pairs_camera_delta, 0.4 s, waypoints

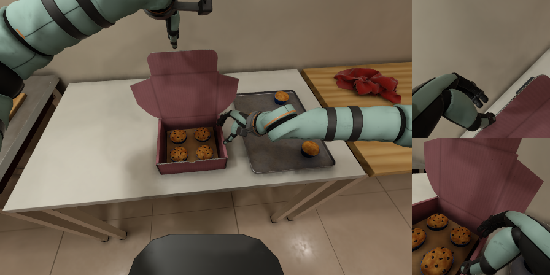R 53 -17 578, -50 54 68, -19 -83 53, 56, tips 13 5 104, 20 73 106, 5 73 105. L -77 -237 444, -2 43 90, 10 90 -42, 20, tips 13 -23 104, 18 -55 105, 3 -56 105. Base. Head 0 50. Camera 571, 0 -59 -81

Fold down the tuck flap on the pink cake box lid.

R: position x=+0 y=+11 z=+15 grip=-1 thumb thumb_x=+0 thumb_y=+0 thumb_z=+0 index index_x=+0 index_y=-1 index_z=+0 middle middle_x=+0 middle_y=+0 middle_z=+0 | L: position x=+0 y=+16 z=+22 rotation rx=-0.3 ry=+0.0 rz=+0.0 grip=+1 thumb thumb_x=+0 thumb_y=+0 thumb_z=+0 index index_x=+0 index_y=+0 index_z=+0 middle middle_x=+0 middle_y=+0 middle_z=+0 | base forward=+0 left=+0 turn_left=+0.0
